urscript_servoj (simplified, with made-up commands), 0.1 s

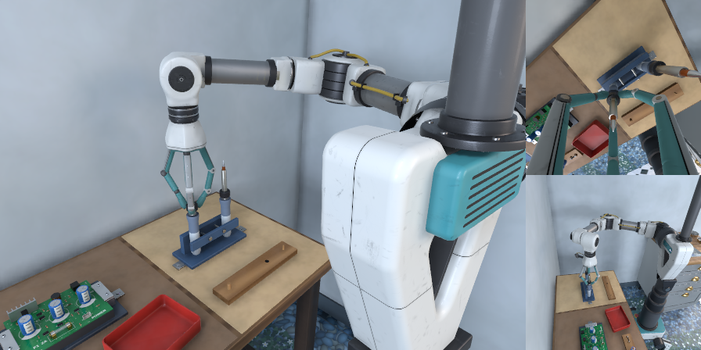R joints 95 19 -85 87 -91 94 33, 530 39 143, 1 0 -100, -83 -56 -1, 21, tips 0 -16 199, 14 8 199, -16 8 199. Torso joints 296. Base. Camera -129 336 564, 72 -54 -44, -60 -80 1
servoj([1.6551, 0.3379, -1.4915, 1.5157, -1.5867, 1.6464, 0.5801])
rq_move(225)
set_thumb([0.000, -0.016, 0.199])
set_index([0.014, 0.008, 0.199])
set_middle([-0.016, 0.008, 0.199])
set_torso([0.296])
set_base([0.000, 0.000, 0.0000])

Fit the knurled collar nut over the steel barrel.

servoj([1.6528, 0.3333, -1.4885, 1.5123, -1.5891, 1.6556, 1.2099])
rq_move(246)
set_thumb([0.000, -0.007, 0.196])
set_index([-0.001, 0.002, 0.193])
set_middle([0.000, -0.001, 0.194])
set_base([0.000, 0.000, 0.0001])
